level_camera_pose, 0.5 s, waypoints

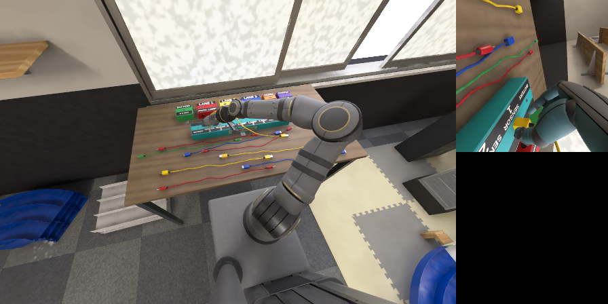R -88 552 500, -14 84 52, -98 -5 -18, 16, tips 13 20 104, 13 59 105, 5 36 62. Base. Camera 627, 0 85 53, 100 0 0
R478638375486584552402495482016t500500500i500500500m500500500 B500500500

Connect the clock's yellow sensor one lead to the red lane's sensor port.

R492629353481592535408496461015t499501500
